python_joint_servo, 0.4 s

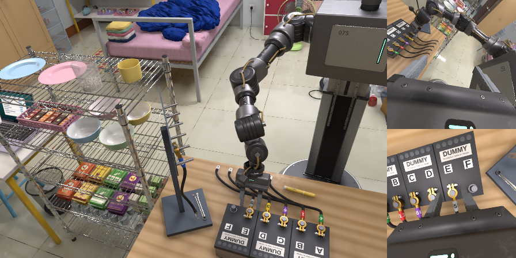R joints 76 18 -80 50 -62 -21 -74, 737 -206 134, 38 6 -92, 15 -99 0, 46. L joints 85 53 -33 138 -64 27 -40, 374 131 538, 10 -86 -50, -88 -31 36, 110. Torso joints 785. Camera 1322 -12 1001, -64 -43 -64, -48 87 -11
right.servo_j([1.319, 0.309, -1.403, 0.879, -1.088, -0.368, -1.300])
right.gripper.move(0.046)
left.servo_j([1.477, 0.922, -0.570, 2.407, -1.113, 0.466, -0.705])
left.gripper.move(0.110)
torso.move(0.785)

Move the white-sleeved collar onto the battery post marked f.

right.servo_j([1.287, 0.292, -1.421, 0.832, -1.033, -0.357, -1.337])
